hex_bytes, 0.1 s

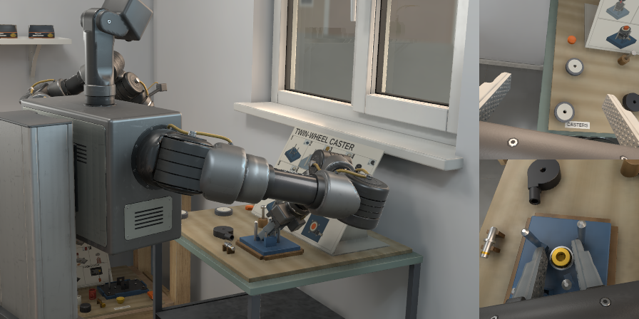R 88 578 1787, -52 72 46, 66 0 75, 31. L -191 389 2091, 62 74 25, 38 0 -93, 110. Base. Camera 631, 0 21 98, 100 -2 0

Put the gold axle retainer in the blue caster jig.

800800800800800800AC8800800800800800800000800800800
